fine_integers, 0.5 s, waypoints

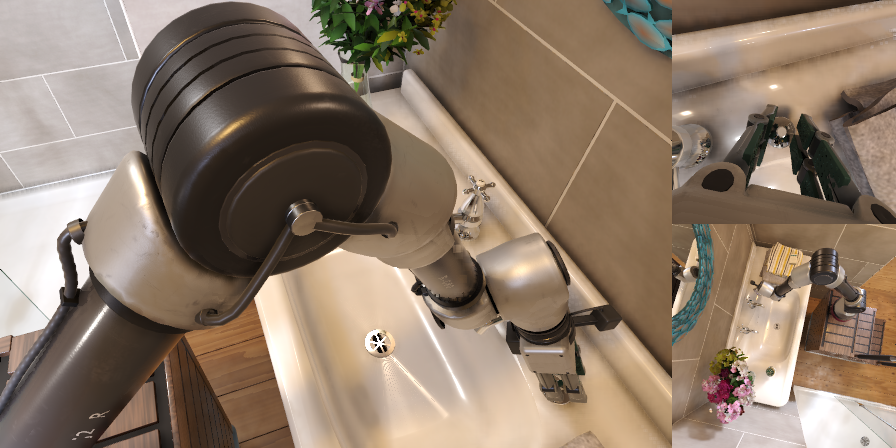R 915 -101 879, 40 -29 -87, -58 -81 0, 29. Camera 516 -232 1522, 22 61 -76, 94 -33 1
91488,-10094,87866,27513,-8854,7350,2922

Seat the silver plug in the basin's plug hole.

92842,-10953,87220,27476,-8845,7459,2922
